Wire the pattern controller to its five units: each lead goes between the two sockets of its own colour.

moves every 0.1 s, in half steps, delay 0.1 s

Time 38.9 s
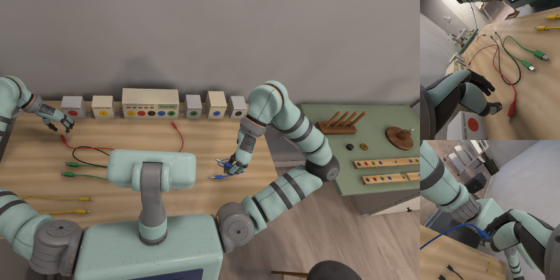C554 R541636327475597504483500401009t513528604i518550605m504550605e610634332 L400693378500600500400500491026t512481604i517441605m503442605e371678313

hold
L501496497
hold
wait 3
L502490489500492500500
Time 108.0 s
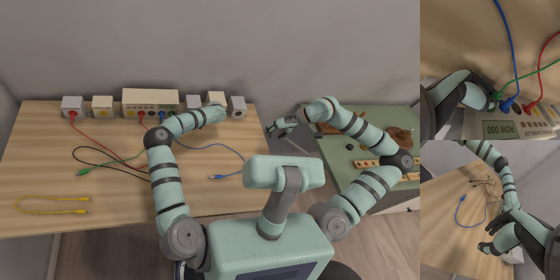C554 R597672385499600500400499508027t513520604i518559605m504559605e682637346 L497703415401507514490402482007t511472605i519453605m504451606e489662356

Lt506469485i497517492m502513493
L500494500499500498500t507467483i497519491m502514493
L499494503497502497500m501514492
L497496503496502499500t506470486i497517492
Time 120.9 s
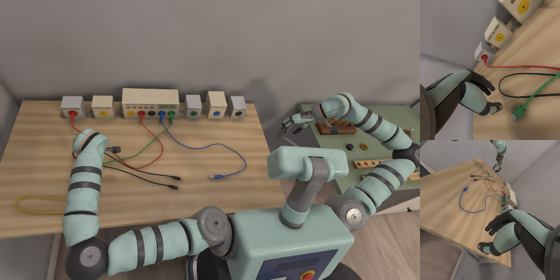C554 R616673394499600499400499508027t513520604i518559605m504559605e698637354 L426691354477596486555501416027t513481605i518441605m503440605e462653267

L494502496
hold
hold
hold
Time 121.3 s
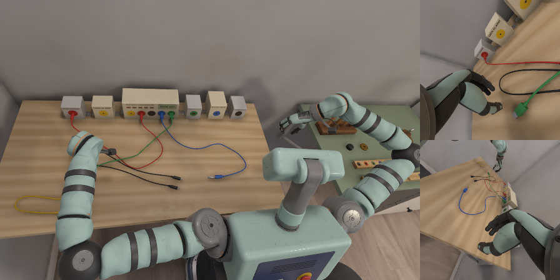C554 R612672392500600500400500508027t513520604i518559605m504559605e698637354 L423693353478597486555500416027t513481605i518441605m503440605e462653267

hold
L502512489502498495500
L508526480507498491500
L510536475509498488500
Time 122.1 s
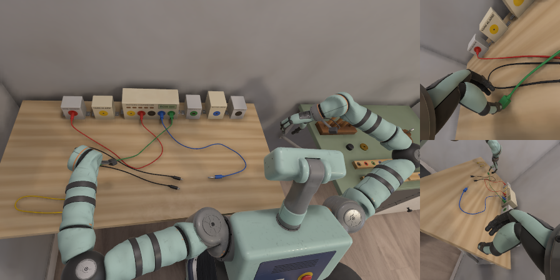C554 R613672393500600500400500508027t513520604i518559605m504559605e698637354 L426703348487599491557500418027t513481605i518441605m503440605e464653261

L503522497
L501512497
L501504497
L501502497
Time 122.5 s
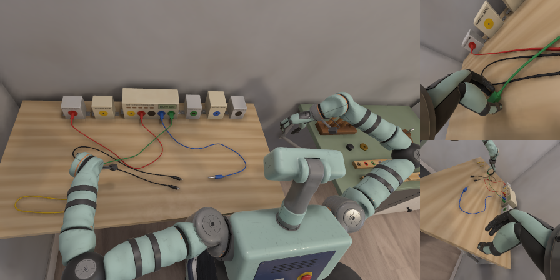C554 R613672393500600500400500508027t513520604i518559605m504559605e698637354 L426709348488599492557500418027t513481605i518441605m503440605e464654261

hold
hold
L499502496t500494500i500505500m500505500
L498500494
Lm500505500
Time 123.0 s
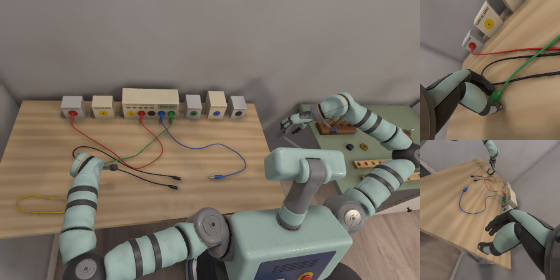C554 R613672393499600500400499508027t513520604i518559605m504559605e698637354 L426709348488599493557501418026t513480605i518440605m503441605e464654261

Lt500495500i500506500m500505500
L501502496t500496500i500506500m500505500
Lt500496500i500506500m500505500
Lt500500499i500508499m500501500
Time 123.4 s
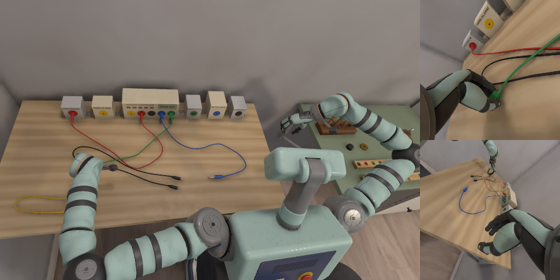C554 R613672393499600500400499508027t513520604i518559605m504559605e698637354 L426709347488599493557501418016t513474605i518443606m503447606e464655260

Li500509499
Li500509499m500500499
Li500508499
Lt500501500i500505498m500501499
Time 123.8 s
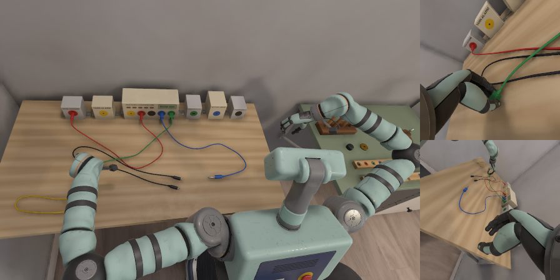C554 R613672393499600500400499508027t513520604i518559605m504559605e698637354 L426709347488599493557501418014t513474604i518447607m503448606e464654260

Lt501488497i499511496m500505498
Lt503475490i498518492m501509496
Lt504467484i498522490m501511495
Lt504469485
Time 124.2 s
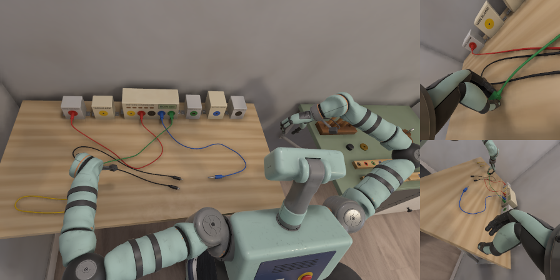C554 R613672393499600500400499508027t513520604i518559605m504559605e698637354 L426709347488599493557501418011t513473604i517450605m503450605e464655260

hold
L504494499
L508486499
L520468501500506500500t504471486i498520491
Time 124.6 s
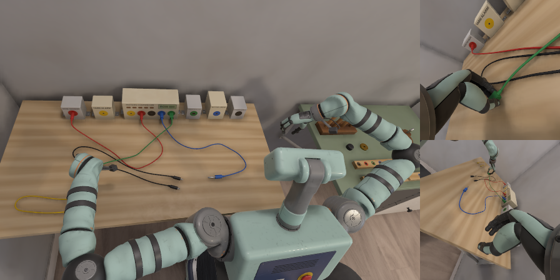C554 R613672393500600500400500508027t513520604i518559605m504559605e698637354 L426709347488599492557500418010t513473604i518451606m504450605e464654260

L534452507500514500500t503478491i498515494m500507497
L553446513501526502500e502506493
L571448519503540501500t503477490i499516493m500508497e500512494
L581454524503550501500t504474488i499519492m500509496e499510496
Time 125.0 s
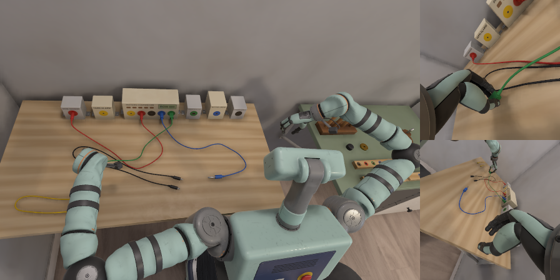C554 R613672393500600500400500508027t513520604i518559605m504559605e698637354 L433701349487599494547501412010t513473604i517450606m504450605e465655258

L586462526503552501500t504471486i499521490m500510495e496508506
L587470528504554499500t505470485m500511495e492506513
L586476531504554499500e487506522
L586478533504552499500e483504530
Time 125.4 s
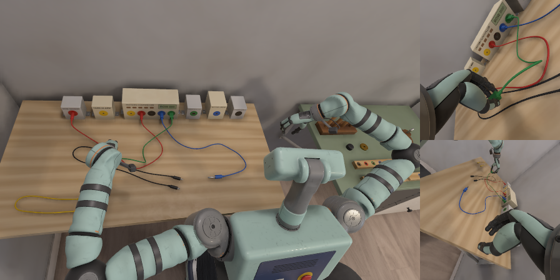C554 R613672393500600500400500508027t513520604i518559605m504559605e698637354 L452693355485599502510503401010t512473604i520451606m504449605e465657258

L586482533504554499500e483500540
L587488535504554499500e482496545
L586490539504552499500e481492554
L586490539504554499500e481488560
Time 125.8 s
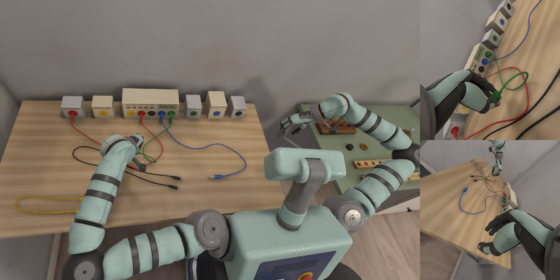C554 R613672393500600500400500508027t513520604i518559605m504559605e698637354 L471690363487599510470506405010t512473604i519451606m503449605e462657265

L585494542503554497500
L584496544503552497500
L585498546503552497500
L584502550503554497500
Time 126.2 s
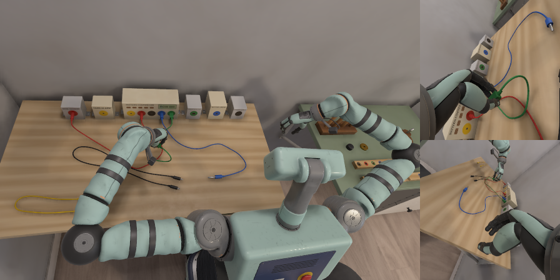C554 R613672393500600500400500508027t513520604i518559605m504559605e698637354 L490689373494599516435508425010t512473604i519451606m503449605e458654279

L581506554503552497500
L579510559503550497500
L577514566503550497500e523476622
L571518574503546497500
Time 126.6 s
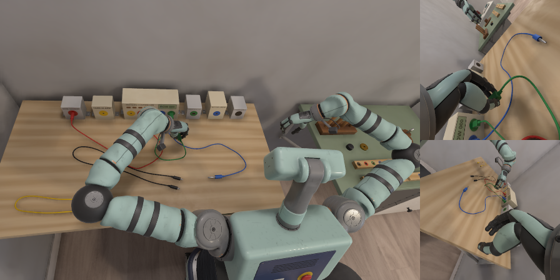C554 R613672393500600500400500508027t513520604i518559605m504559605e698637354 L508691385502598518410510457010t512473604i519451606m503449605e459648301

L561524580504538499500
L542530576504524499500e534530605
Re498504505 L522528567t507470485m501512494e524546579
L506522547e517542553
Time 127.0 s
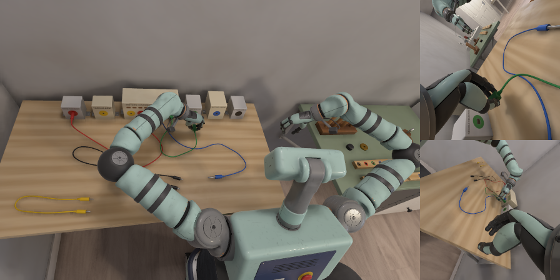C554 R613672393500600500400500508027t513520604i518559605m504559605e698637354 L522696402509598517402512484010t512473604i519451606m503449605e467648326

L499512528
L498504511
Lt504474488i497517492m499509495
Lt503478491i498514494m499507497
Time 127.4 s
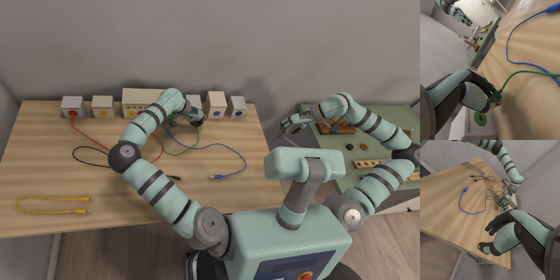C554 R613672393500600500400499508027t513520604i518559605m504559605e698637354 L523700410510598518402512485010t515473604i519451606m505450605e469654333

hold
L499496498500500500500t500478491i502516494m500505498
hold
hold
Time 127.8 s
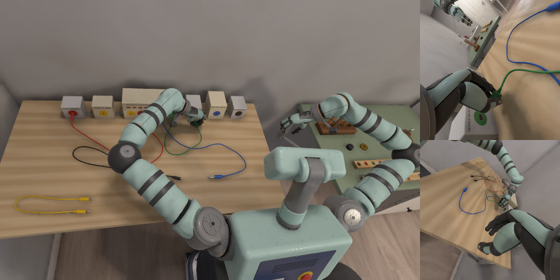C554 R613672393500600500400500508027t513520604i518559605m504559605e698637354 L522700410510598518402512485010t517473604i518449606m504451604e469654333

hold
Lt499479491
hold
L500498500
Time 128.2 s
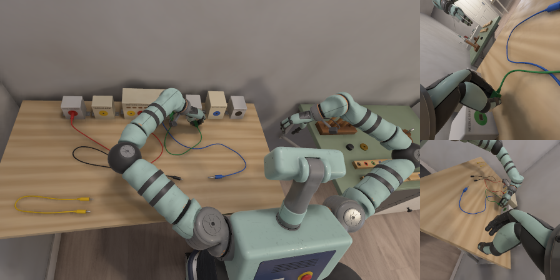C554 R613672393499600500400500508027t513520604i518559605m504559605e698637354 L522700410510598518402512485009t516472604i515449606m504451604e469654333

hold
Lt498479491
hold
hold
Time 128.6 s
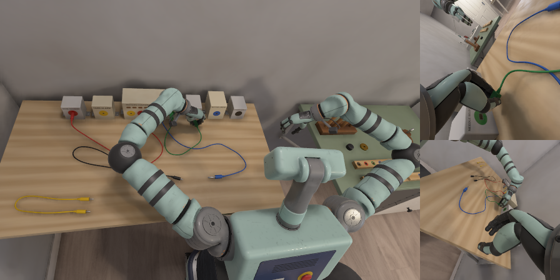C554 R613672393500600500400500508027t513520604i518559605m504559605e698637354 L522700410510598518402512485009t515472604i515449606m503451604e469654333

hold
hold
L499496503499506503500
L498496507499512503500e514514527
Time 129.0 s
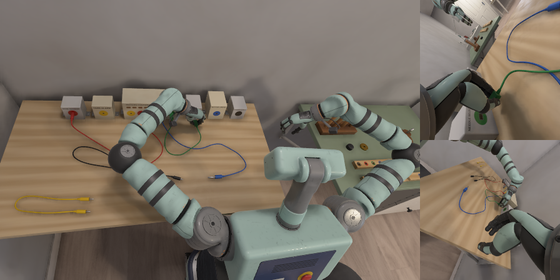C554 R613672393500600500400500508027t513520604i518559605m504559605e698637354 L522700410510598518402512485010t513472604i515449606m503450605e469654333

L498498511498516505500e519522534
L495500517496520508500e525524540
L496498518498520507500t500478491i501518492m500508496e528524543
L497498516498520507500t500475489i501520491m500509496e527528539
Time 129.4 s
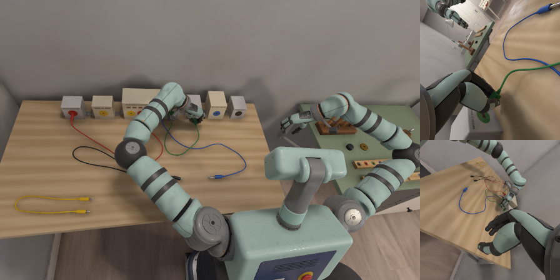C554 R613672393500600500400500508027t513520604i518559605m504559605e698637354 L521700413508599515400508497010t513472604i515449606m503450605e473657339

L500496511498516505500t500477490e526518531
L500496506499510504500t500479492i501516494m501507497e519514523
Li496510496
Lt505477491i496507497m501509495
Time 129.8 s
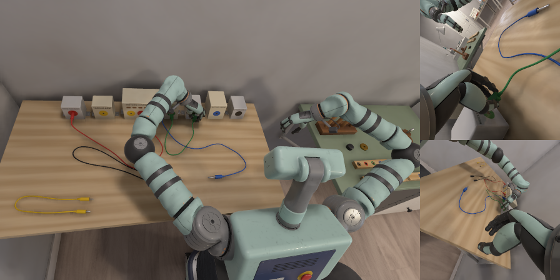C554 R613672393499600500400499508027t513520604i518559605m504559605e698637354 L521700417506599513400504509010t509474604i522453605m503449605e477661345

Li498509496
Lt506478491i498511495m501510495
hold
hold
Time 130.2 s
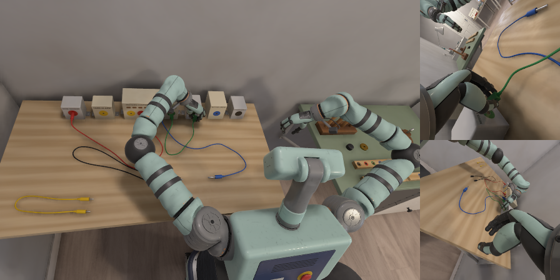C554 R613672393499600500400499508027t513520604i518559605m504559605e698638354 L521700417505599513400504509010t509473604i519451605m503449605e477661345

hold
Lt505479492i500514495
hold
L501498496499494498500
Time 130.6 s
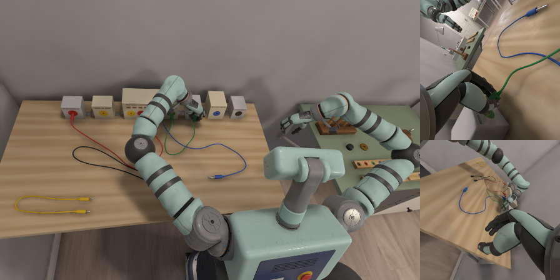C554 R613672393499600500400499508027t513520604i518559605m504559605e698638354 L521701417505599513400504509010t511473604i518450605m504449605e477661345

L500498494499486496500
L500498494498480494500t505478491i497512495e490514491
L501498496498474494500e487522488
L501496497498472494500
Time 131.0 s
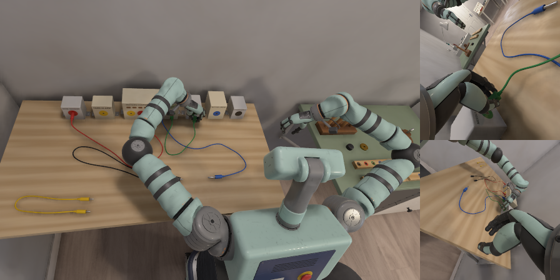C554 R613672393499600500400499508027t513520604i518559605m504559605e698637354 L521701416506599512400507499010t511473604i520451606m504449605e475662343

L500498500498476494500e491516493
L500498500499484496500
L500498500499490498500
hold
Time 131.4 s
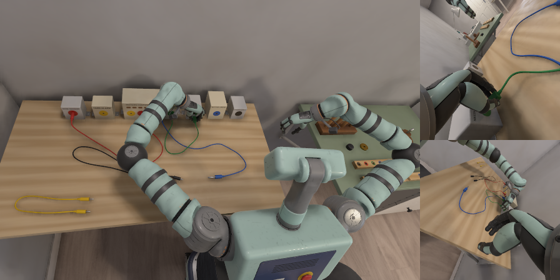C554 R613672393500600500400500508027t513520604i518559605m504559605e698637354 L521701416508599512402510481010t513473604i518450606m504450604e472665340

hold
hold
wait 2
L501498497504506501500
L501498497511512502500
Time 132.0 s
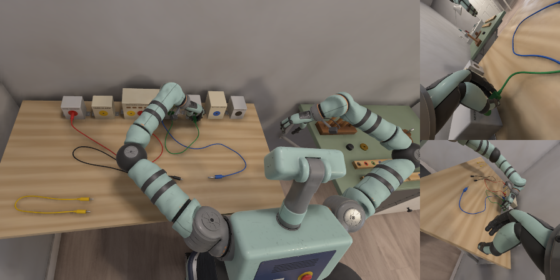C554 R613672393499600500400499508027t513520604i518559605m504559605e698637354 L521701416508599512403510480010t513473604i518450606m504450604e472665340

L500498500509508501500
L499498503
L499498504
L501496504501502502500
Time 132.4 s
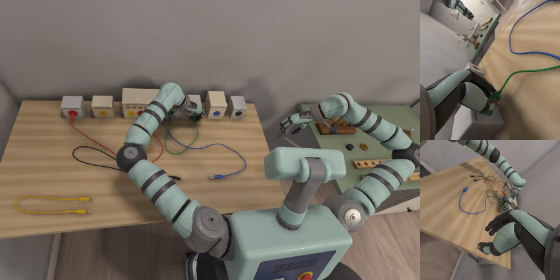C554 R613672393500600500400500508027t513520604i518559605m504559605e698637354 L521701417508598517402511485010t513473604i518450606m504450604e472666340

L501496504500500506500
L499496504498500511500
L499496504498502507500
L499498504501504502500t504475489i499516493m500510495
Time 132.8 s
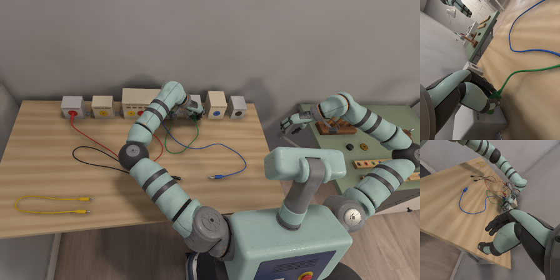C554 R613672393500600500400499508027t513520604i518559605m504559605e698637354 L521701418504599516401506486010t514473604i518450606m504450604e473665342

Lt504473487i498519492
Lt503470485i497521491m500511495
hold
Lt502472486i499523490
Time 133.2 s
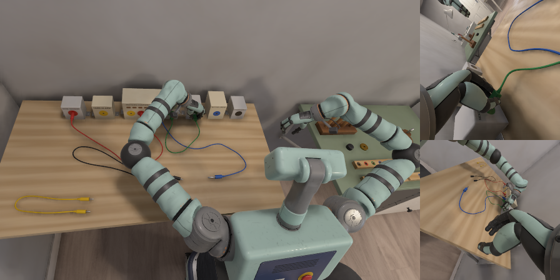C554 R613672393499600500400499508027t513520604i518559605m504559605e698637354 L521701419503599516401505488009t516471603i517449606m504450604e474665343

Lt501471485i495520491
hold
hold
L500498500499502498500
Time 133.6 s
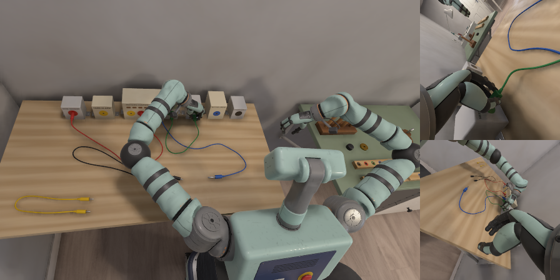C554 R613672393500600500400500508027t513520604i518559605m504559605e698637354 L521701419503599516401505488009t516472604i523450606m504450604e474665343

L501498502501504496500
L499498504501506497500
L499498504
L501498504501504502500
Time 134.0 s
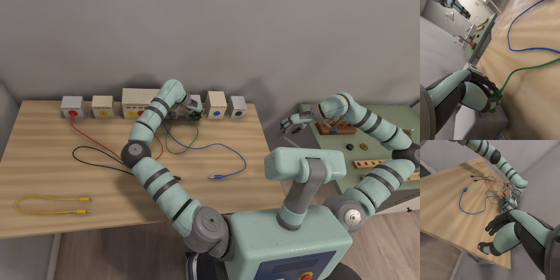C554 R613672393500600500400500508027t513520604i518559605m504559605e698637354 L520701419505599516401507490009t517473604i523450606m504451604e475666343

L501498504
L499498504500502500500
hold
hold
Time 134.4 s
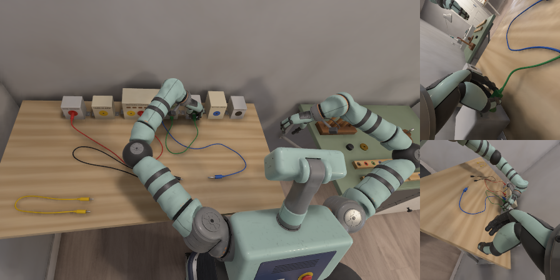C554 R613672393500600500400499508027t513520604i518559605m504559605e698637354 L520701420505599516400506492009t517473604i524450606m504451604e475666344

hold
L501498502500504500500t500467482i493522489m500512494
L501498502501510502500t500466481
L501498504501510502500i494524488e515514518
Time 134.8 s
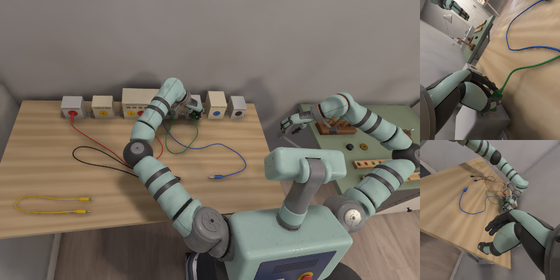C554 R613672393500600500400500508027t513520604i518559605m504559605e698637354 L520701420505599516400506494009t517472604i522450606m504451604e476666345

L499498504501510502500t500468482
L498498505503508501500
L498498505503506501500e513512512
Lt497469483i498527487
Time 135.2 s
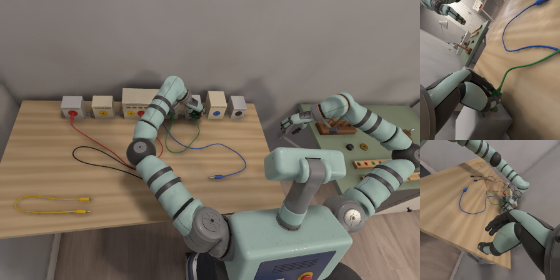C554 R613672393499600500400499508027t513520604i518559605m504559605e698637354 L521701420505599516400505502008t519471603i518448606m502452604e478667347

hold
L497498503500500500500
Lt496469483m502511494
hold
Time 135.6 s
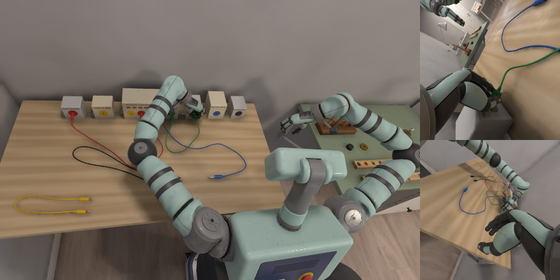C554 R613672392499600500400499508027t513520604i518559605m504559605e698637354 L521701420505599516400505503008t519471603i518448606m502452604e478668347

Lt496476489i499521491m501509496
Lt498491497i500507498m499504498
Lt500501500i501499500m499500500
Lt500502500i503498500m499499500
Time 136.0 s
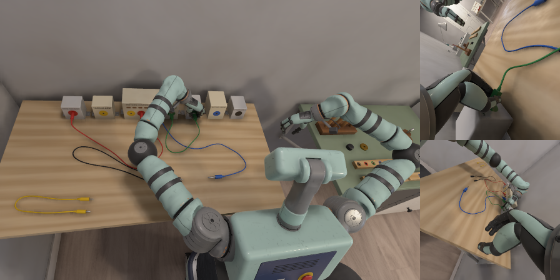C554 R613672393499600500400499508027t513520604i518559605m504559605e698637354 L521701421505599516400505503008t519471603i514449606m504451604e478668347

Lt499502500i501498500m499499500
Lt499502500i501498500m499498500
Lt498505500i501495499m500495499
Lt496505501i501496499m500495500
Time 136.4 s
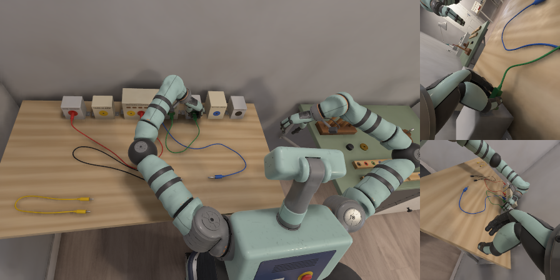C554 R613672393499600500400499508027t513520604i518559605m504559605e698637354 L520701421505599516400505503013t520473603i517445606m502449605e478668347

Lt495503501i500498499
Lt495501501i500501500m501498501
L501498497500498500500
L502498493496488499500t498500500
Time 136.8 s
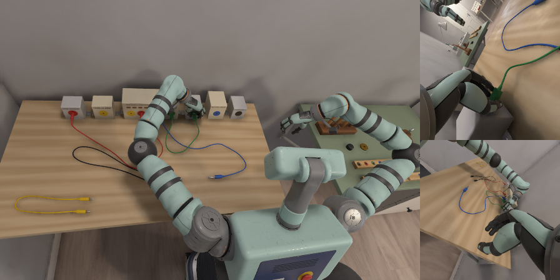C554 R613672393499600500400499508027t513520604i518559605m504559605e698637354 L520701421505599516400505503022t515478604i518442605m503444605e478668347

L502498489492478501500m500499500
L503498484485466501500
L503498480482456502500
L501496480484456502500
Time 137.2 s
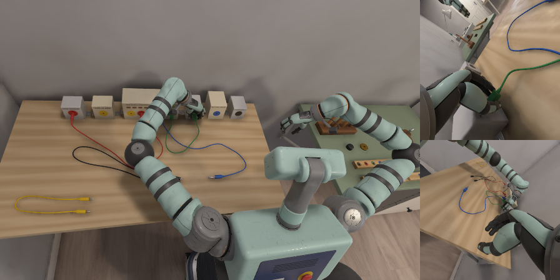C554 R613672393499600500400499508027t513520604i518559605m504559605e698637354 L521701419502599510401504486021t513478604i518443605m503443605e476667345

L500498483485462501500
L502498489491478499500
hold
hold
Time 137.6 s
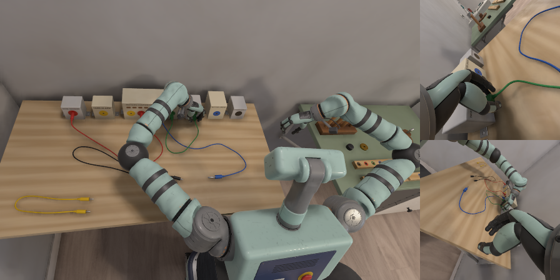C554 R613672393499600500400499508027t513520604i518559605m504559605e698637354 L521702416500600500408500460022t513478604i518443605m503443605e473664341

L499496498500500500500t500498500i500503500m500502500
Lt500496500i500505500m500505500
Li500506500
Lt500496500i500506500m501500500
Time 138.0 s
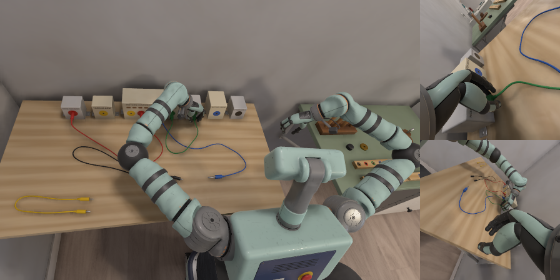C554 R613672393499600500400499508027t513520604i518559605m504559605e698637354 L521701416500600500409500459017t513475604i518447606m503445605e472664341

Lt500497500i500506500m500499500
Lt500497501i500506500
Lt500497500i500506500
Lt500496500i500506500
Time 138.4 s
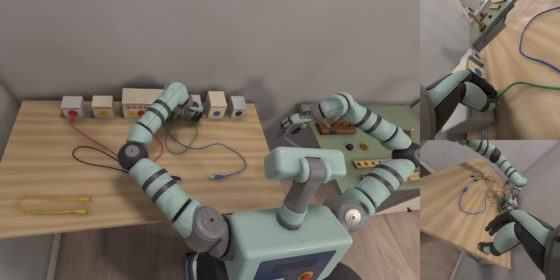C554 R613672393499600500400499508027t513520604i518559605m504559605e698637354 L521701416500600500409500459010t513472605i518453606m503445605e472664341

Lt500494500
Lt500495498i499505498m500502499
Lt501486495i499511496m500506498
Lt502478491i498515493m500509497
